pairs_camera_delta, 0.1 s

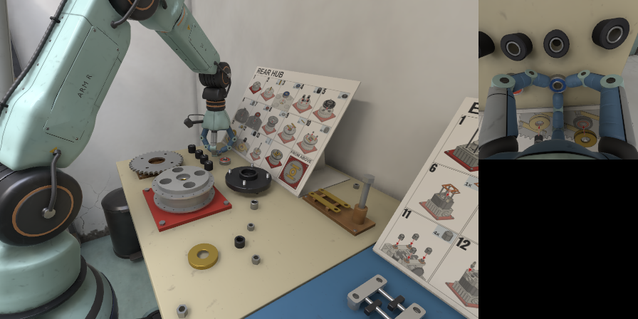R -74 -21 848, -1 91 42, 9 -41 91, 26, tips 0 -22 132, 18 10 133, -18 10 132. Base. Camera 345, 1 -91 -42

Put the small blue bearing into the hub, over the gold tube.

position x=-1 y=-13 z=-16 grip=-15 thumb thumb_x=+0 thumb_y=+3 thumb_z=-1 index index_x=-5 index_y=-3 index_z=-3 middle middle_x=+4 middle_y=-2 middle_z=-2
